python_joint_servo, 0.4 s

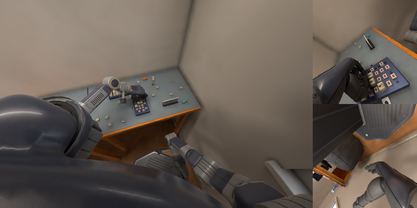R joints -29 20 -37 24 28 -109 8, 108 -149 656, -73 -62 27, -19 -19 -96, 96, tips 15 -12 123, 21 106 124, 4 106 125, -13 107 122, -28 104 102. L joints 86 48 -95 95 76 -60 -47, 438 259 825, 3 -5 -100, -65 76 -6, 6, tips 18 -31 107, 18 -59 109, 7 -44 66, -10 -41 59, -21 -41 54. Torso joints 592. Base. Camera 96 25 1438, 49 18 -86, 34 -94 0
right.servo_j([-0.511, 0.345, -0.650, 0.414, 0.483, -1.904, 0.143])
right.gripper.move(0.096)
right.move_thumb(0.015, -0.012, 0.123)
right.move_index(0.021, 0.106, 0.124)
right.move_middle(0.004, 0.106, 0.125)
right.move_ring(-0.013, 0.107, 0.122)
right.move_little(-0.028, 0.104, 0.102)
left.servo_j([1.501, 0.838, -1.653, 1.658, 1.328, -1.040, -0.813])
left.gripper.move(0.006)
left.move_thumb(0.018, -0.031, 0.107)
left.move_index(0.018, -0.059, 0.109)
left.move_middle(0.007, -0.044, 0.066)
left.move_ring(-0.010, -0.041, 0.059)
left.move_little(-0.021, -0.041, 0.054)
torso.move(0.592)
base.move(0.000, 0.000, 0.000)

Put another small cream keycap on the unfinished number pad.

left.gripper.move(0.010)
left.move_thumb(0.018, -0.028, 0.107)
left.move_index(0.018, -0.062, 0.108)
left.move_middle(0.006, -0.044, 0.066)
left.move_ring(-0.010, -0.040, 0.059)
left.move_little(-0.021, -0.041, 0.053)
